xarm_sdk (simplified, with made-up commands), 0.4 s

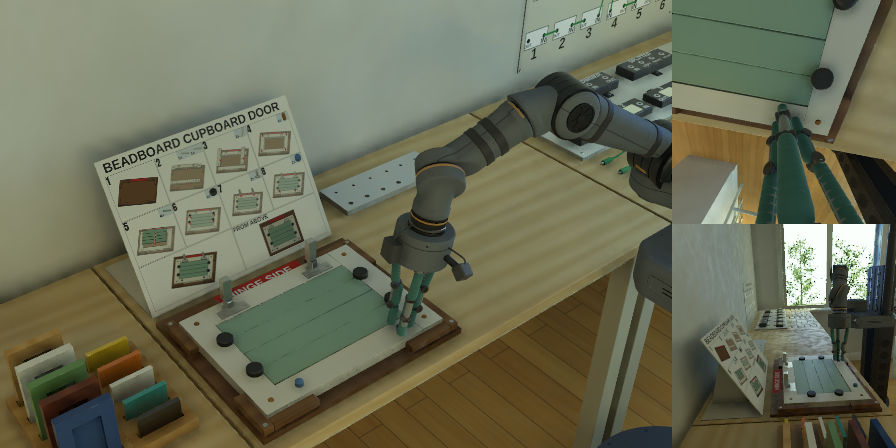R 339 552 830, 5 18 -98, 78 -62 -8, 22. Base. Camera -554 1390 1906, 64 -50 -58, -61 -79 0
arm.set_servo_cartesian([339.3, 551.7, 830.3, -175.6, -9.8, 51.1])
arm.set_gripper_position(146)
base.move(0.0, 0.0, 0.0)

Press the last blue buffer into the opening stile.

arm.set_servo_cartesian([338.7, 552.2, 856.6, -175.6, -9.2, 51.1])
arm.set_gripper_position(412)
base.move(0.0, 0.1, 0.0)
